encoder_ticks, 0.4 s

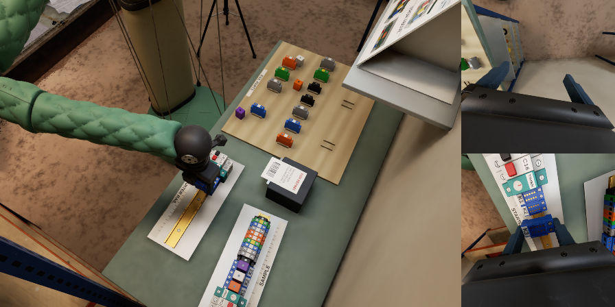R joints 60 63 -76 103 -106 80 -65, 721 -419 98, 0 1 -100, 96 26 0, 57. L joints 6 106 -25 128 91 -65 34, 498 548 253, 0 0 -100, 0 100 0, 110. Torso joints 865. Base. Camera 1075 -625 953, -37 34 -86, 67 74 0
2731,2765,1182,3223,843,2957,1305,57,2114,3253,1764,3505,3088,1305,2431,110,865,0,0,2048

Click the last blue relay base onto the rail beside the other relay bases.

2718,2761,1174,3202,833,2937,1248,49,2114,3253,1764,3505,3088,1305,2431,110,865,0,0,2048
